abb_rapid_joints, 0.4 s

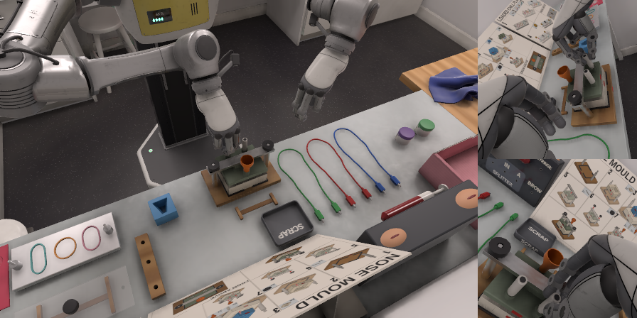R joints 83 43 -86 130 45 -89 108, 560 -21 123, 0 0 -100, 100 1 0, 2, tips 17 40 134, 27 60 136, 6 56 134, -11 46 60. L joints 43 56 -24 126 80 -81 5, 568 193 174, 0 0 -100, -51 86 0, 39, tips 14 -23 134, 25 -79 135, 6 -78 135, -11 -44 71. Torso joints 679. Base. Camera 1002 -201 716, -53 26 -81, 42 91 1
T_ROB_R: MoveAbsJ [82.7,43.2,-86.2,130.4,45.2,-88.6,108.2], vmax, fine, tool0;
T_ROB_R: g_MoveTo 1.8;
T_ROB_R: Set_thumb [16.9,40.1,133.9];
T_ROB_R: Set_index [26.8,60.3,135.8];
T_ROB_R: Set_middle [6.2,56.0,133.8];
T_ROB_R: Set_ring [-11.0,46.4,60.3];
T_ROB_L: MoveAbsJ [42.8,56.3,-24.3,126.4,79.8,-80.8,5.1], vmax, fine, tool0;
T_ROB_L: g_MoveTo 39.1;
T_ROB_L: Set_thumb [14.1,-23.1,133.8];
T_ROB_L: Set_index [25.1,-78.5,135.1];
T_ROB_L: Set_middle [6.4,-78.3,135.0];
T_ROB_L: Set_ring [-10.8,-43.6,71.5];
Set_torso [679.3];
Set_base [0.0,0.0,0.0];

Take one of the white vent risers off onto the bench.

T_ROB_R: MoveAbsJ [83.6,43.6,-85.1,130.7,46.8,-89.0,107.8], vmax, fine, tool0;
T_ROB_R: g_MoveTo 0.0;
T_ROB_R: Set_thumb [16.9,55.1,128.9];
T_ROB_R: Set_index [23.8,49.3,131.8];
T_ROB_R: Set_middle [6.6,52.4,132.2];
T_ROB_R: Set_ring [-11.0,46.4,60.4];
T_ROB_L: g_MoveTo 39.4;
T_ROB_L: Set_thumb [13.9,-22.9,133.8];
T_ROB_L: Set_index [25.5,-77.9,135.6];
T_ROB_L: Set_middle [6.4,-78.5,135.1];
T_ROB_L: Set_ring [-10.8,-43.8,71.4];
Set_base [-0.1,-0.1,0.0];
